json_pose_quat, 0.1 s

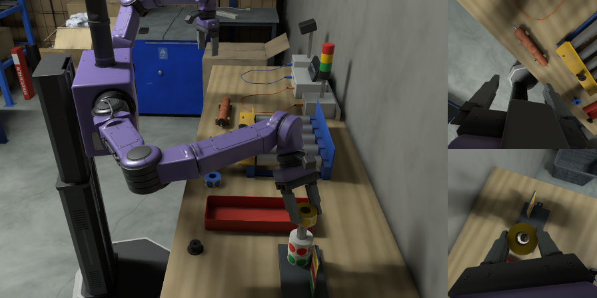R 514 -601 1016, 16 -49 -86, -95 -31 0, 55. L 425 273 1151, 0 0 -100, 35 -94 0, 94. Base. Camera 180 -1274 1649, 17 83 -53, 98 -20 0
{"right": {"position": [0.514, -0.601, 1.016], "rotation": [0.156, 0.780, -0.566, 0.216], "gripper": 0.055}, "left": {"position": [0.425, 0.273, 1.151], "rotation": [0.000, -0.984, -0.178, 0.001], "gripper": 0.094}, "base": [0.000, 0.000, 0.000]}

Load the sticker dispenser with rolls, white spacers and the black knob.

{"right": {"position": [0.513, -0.601, 0.998], "gripper": 0.045}, "left": {"position": [0.425, 0.273, 1.150]}}
